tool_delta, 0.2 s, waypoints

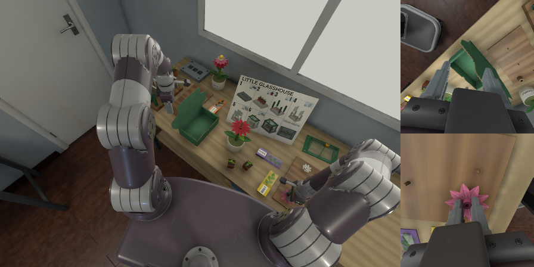R 450 942 174, 0 100 0, -36 0 -93, 18. L -142 678 544, 0 100 -1, 2 1 100, 60. Base. Camera 1795, 0 87 50, 100 0 0

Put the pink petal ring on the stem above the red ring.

R499500501500500500494 L500500500 B500500500
